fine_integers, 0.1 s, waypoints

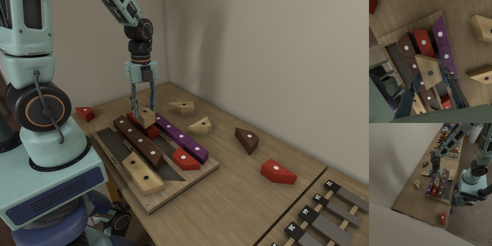R 331 97 120, -9 -2 -100, 99 -8 -8, 54. Base. Camera 27 -537 537, 50 65 -57, 78 -62 -3
33079,9714,12048,-22698,-21036,1166,5382,0,0,0

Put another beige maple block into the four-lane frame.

30628,13491,12089,-21721,-21764,1261,4507,8,-55,0
